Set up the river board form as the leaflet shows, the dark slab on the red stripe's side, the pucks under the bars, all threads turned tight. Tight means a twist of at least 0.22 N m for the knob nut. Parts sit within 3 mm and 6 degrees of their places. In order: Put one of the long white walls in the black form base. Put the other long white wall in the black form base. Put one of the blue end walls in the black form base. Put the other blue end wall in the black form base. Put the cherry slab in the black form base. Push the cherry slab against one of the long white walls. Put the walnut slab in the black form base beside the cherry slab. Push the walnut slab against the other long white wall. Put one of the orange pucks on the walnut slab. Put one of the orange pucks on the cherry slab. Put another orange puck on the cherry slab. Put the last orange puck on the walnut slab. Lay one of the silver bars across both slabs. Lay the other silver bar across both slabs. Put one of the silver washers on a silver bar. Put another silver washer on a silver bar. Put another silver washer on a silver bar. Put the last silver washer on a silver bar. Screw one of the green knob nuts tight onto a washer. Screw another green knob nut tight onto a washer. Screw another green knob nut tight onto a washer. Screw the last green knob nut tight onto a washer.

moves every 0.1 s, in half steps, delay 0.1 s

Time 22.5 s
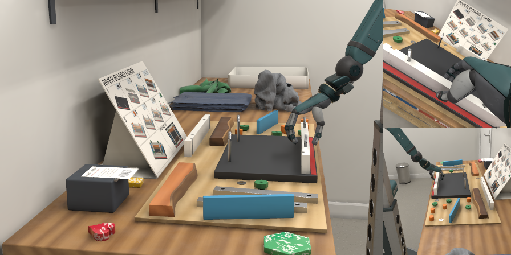C513 R580599624493596474402498519038t515520624i521573625m504573625e664479643

R475428514503502499500
R449422526504502500500
R420444540509502499500
R398474553511502498500
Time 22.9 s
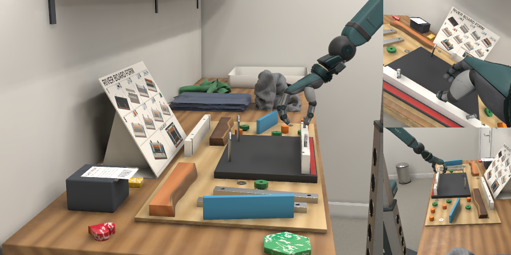C513 R572584628492597477402497520038t515520624i521573625m504573625e673478645

R387494560511500498500
R386500563513500499500
R390500569513500499500
R394500575511500498500
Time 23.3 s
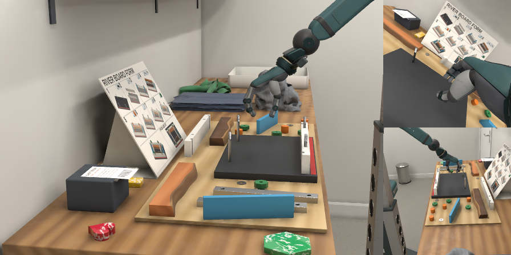C513 R548582640495599485402498520038t515520624i521573625m504573625e656481645

R399500584511500498500
R406500590511500500500
R410502594511502500500
R414502596511502500500
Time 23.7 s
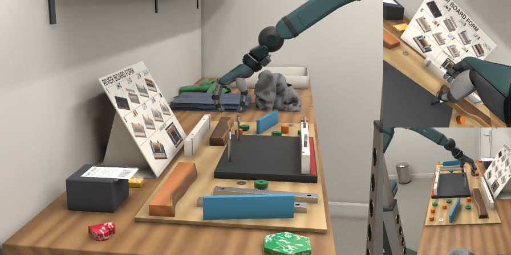C513 R527582658498600493402499520038t515520624i521573625m504573625e638489650

R420504591510500497500
R428508582510500497500
R440524567507498498500
R455542551506498500500
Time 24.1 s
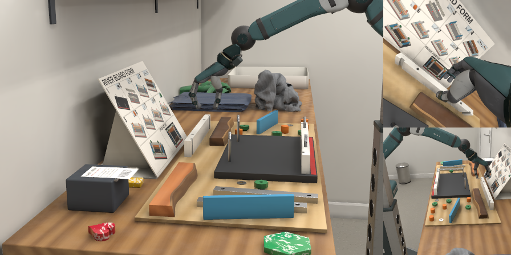C513 R511583676501600500402501520038t515520624i521573625m504573625e623501657

R475550531
R488546515
R496528505
hold
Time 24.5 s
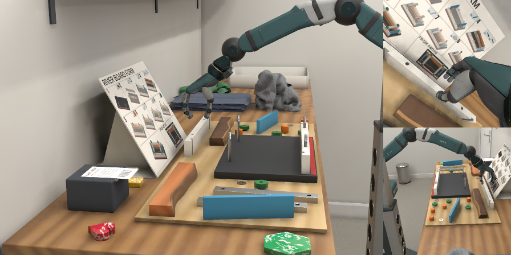C513 R506593682501600502402500519038t515520624i521573625m504573625e615510660

R502502501
hold
R500502500t500498500i500502500m500502500
R500516500
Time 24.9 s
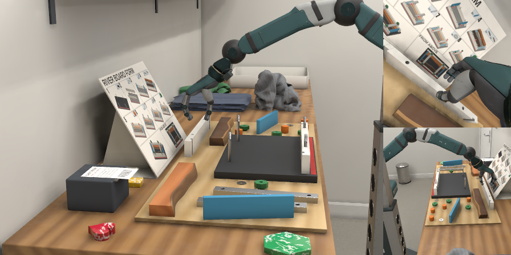C513 R506594682500600502402500519038t515520624i521573625m504573625e615510660

R503532499
R503540499500500500500
R500540500
R500532500
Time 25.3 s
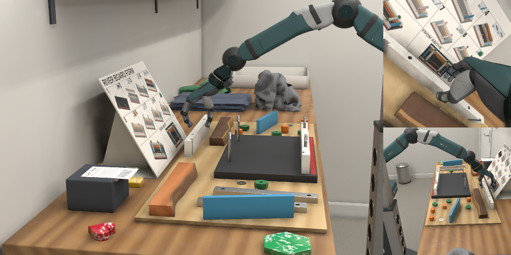C513 R506600682500600502402500519042t515519624i521575625m504575625e614512661

R500522500
R500512500
hold
hold
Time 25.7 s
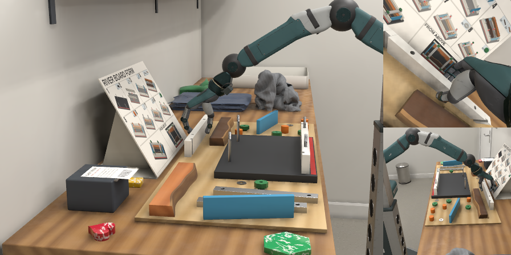C513 R506605682500600502402500519042t515519624i521575625m504575625e612514661

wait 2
Rt500505500i500496500m500496500
hold
Rm500496500
Rt500504500i500497500m500496500
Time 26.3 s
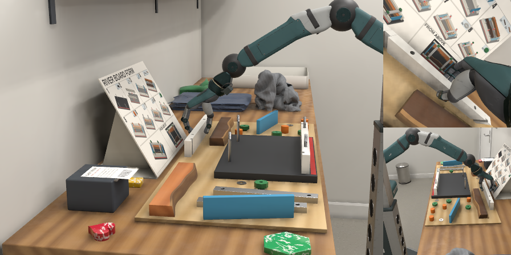C513 R506605682500600502402500519034t515523624i521572625m504572625e612514661

Ri500497500m500496500
Rt500503500i500497500m500496500
Rt500503500i500497500m500496500
Rt500503500i500497500m500496500
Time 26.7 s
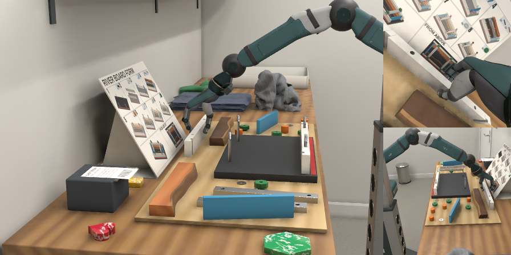C513 R506605682500600502402500519027t515526624i521569625m504567625e612514661

Rt500503500i500497500m500496500
Rt500503500i500497500m500496500
Rt500504500i500497500m500496500
Ri500497500m500500501
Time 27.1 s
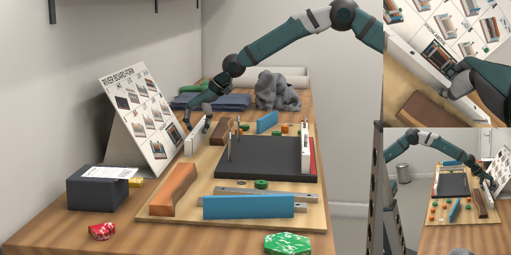C513 R506605682500600502402500519020t515529624i521565625m504563625e612514661

Rt500502499i500499500m500499499
Rt501510497i500495499m500496498
Rt501517494i500491497m500493497
Rt502518494i500490496
R500496500t502518494i500489496m501492497
R500480500
R500460500i499490497
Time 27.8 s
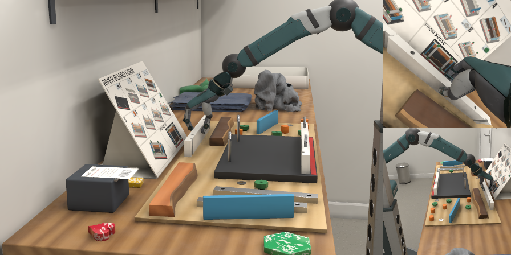C513 R506605682500600502402500519015t516532623i521562624m504562625e612514661

R503436499t501518494
R504420500
R510418495
R521426489
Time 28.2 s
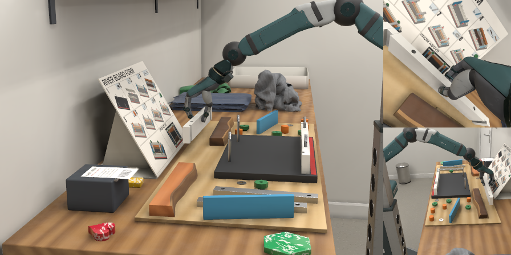C513 R506593682500600502402500519015t516532624i521562625m505562625e616509660

R537436482500498500500
R548446476
R559460469500496500500
R563472469
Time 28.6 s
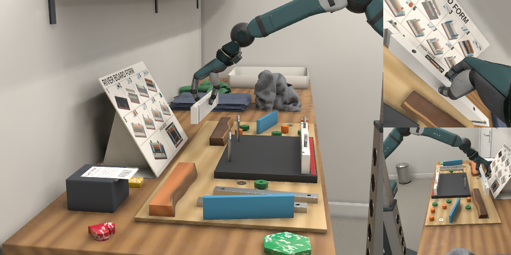C513 R513579678500600502402499519015t516532624i521562625m505562625e625500657

R560478472501498498500
R553482473499498497500
R545486477501498498500
R536488479501498498500
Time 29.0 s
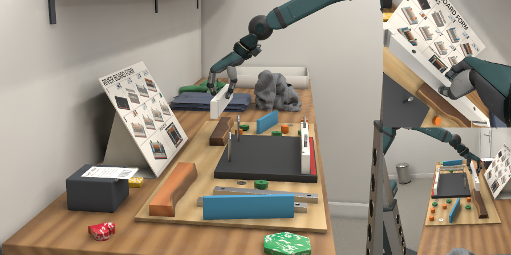C513 R526574672500600502401499516015t516532624i521562625m505562625e636491654

R521492489
hold
R500500500500500500500
hold
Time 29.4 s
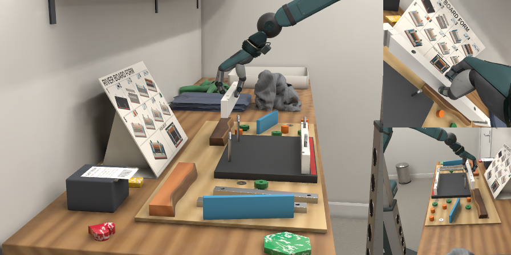C513 R531573669500600502401500515015t516532624i521562625m505562625e641488653

hold
R500496500
hold
R500496500
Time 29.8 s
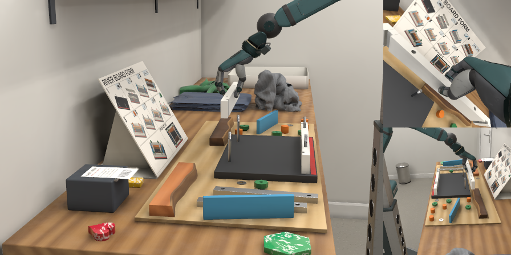C513 R531573669500600502401500515015t516532624i521562625m505562625e641488653

hold
R501496498
hold
hold
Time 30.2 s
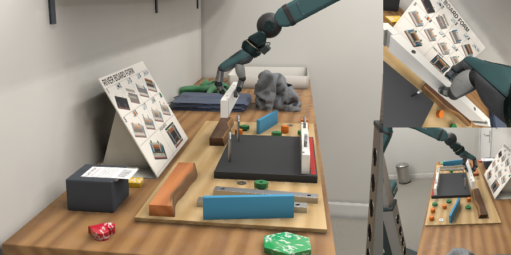C513 R531573669500600502401500515015t516532624i521562625m505562625e641488653

hold
B504500500
B514500499
B529500497
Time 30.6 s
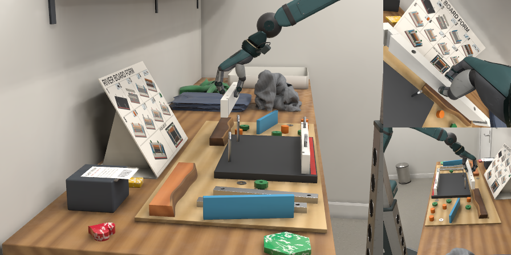C513 R531573669500600502401500515015t516532624i521562625m505562625e641488652

R500498496 B543500494
B553499492
B557499492
B555499494
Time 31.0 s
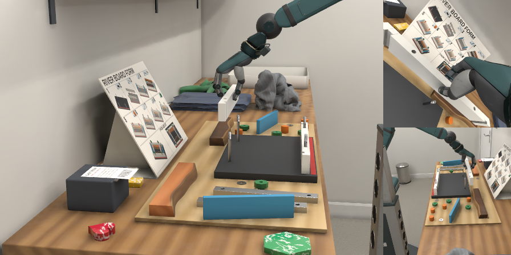C513 R528573654500600502401500516015t516532624i521562625m505562625e638488636

B549500496
B539500497
B525500497
hold
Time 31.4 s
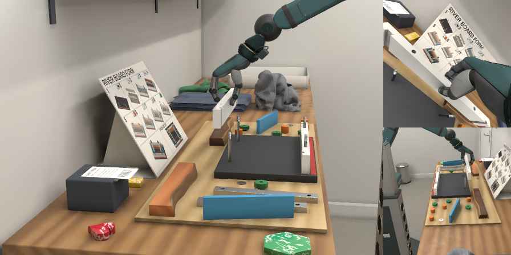C513 R525573634500600502402500518015t516532624i521562625m505562625e634488616

hold
hold
hold
hold
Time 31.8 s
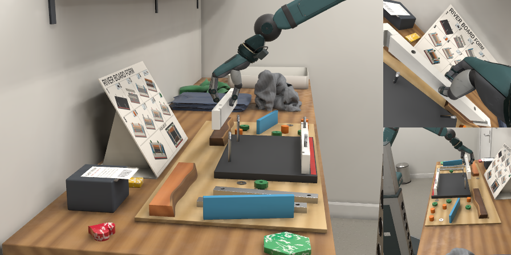C513 R525573634500600502402500518015t516532624i521562625m505562625e634488614

hold
R502498501
R513496499
R523496500502498501500
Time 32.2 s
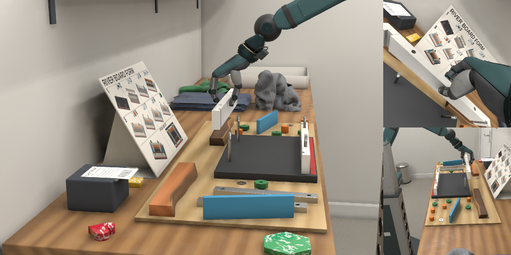C513 R525573633500600502402500518015t516532624i521562625m505562625e634488614

R527500502
R525508501
R517514500
R508518501
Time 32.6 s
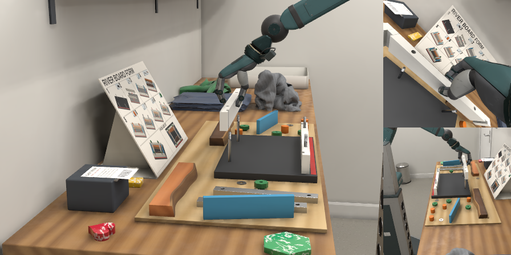C513 R530574633500600503402499517015t516532624i521562625m505562625e638486613

R502512501500498500500
Rt500517494
R503498499500500500500
R502496501
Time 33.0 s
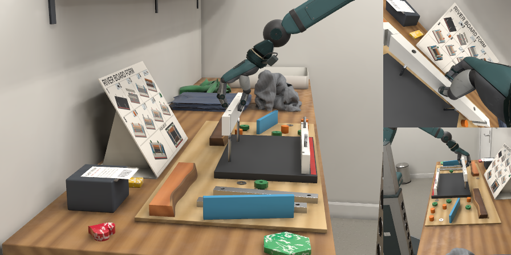C513 R531577633500600504401499517015t516532624i521562625m505562625e638486613

R500496500
hold
R500500500
R498504499
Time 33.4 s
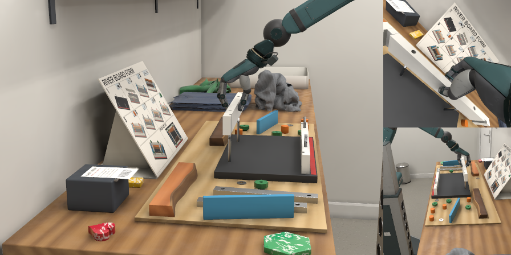C513 R531577633500600504401499517015t516532624i521562625m505562625e638486613

R497508501
R500508500
R500506500
R500506500
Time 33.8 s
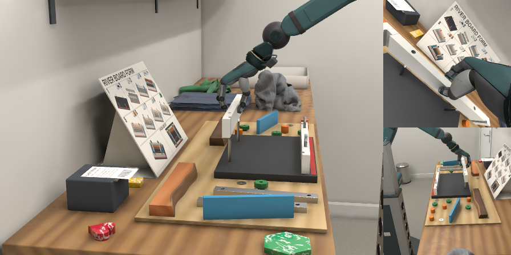C513 R530578633500600504401499517015t516532624i521562625m505562625e637486613

R500504500
hold
hold
hold
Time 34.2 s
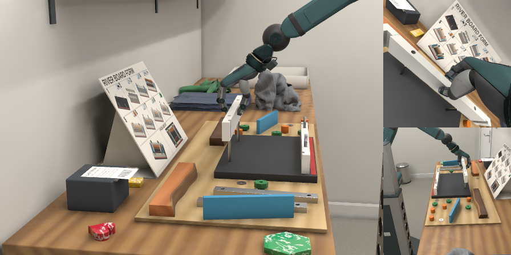C513 R530580633500600503401499517015t516532624i521562625m505562625e636487613

R500514500501500503500
R500532500
R500540500
R500540500
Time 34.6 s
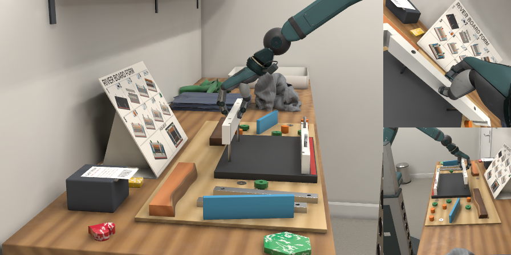C513 R530583633499600504401498517015t516532624i521562625m505562625e635487614

R500540500
R500540500
R500540500
R500536500
